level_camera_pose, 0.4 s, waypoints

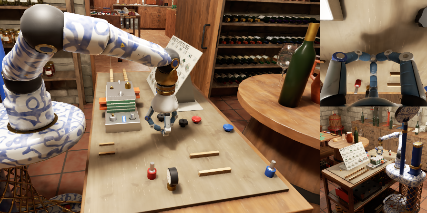R 28 425 653, 0 100 0, 96 1 -30, 16, tips 0 -17 132, 13 7 132, -14 8 132. Base. Camera 479, 2 45 89, 100 -4 0
R507606413500600500596501470016t500500500i500500500m500500500 B500500500

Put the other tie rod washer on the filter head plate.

R488585443500600500595501470002t500503498i495497497m504498498
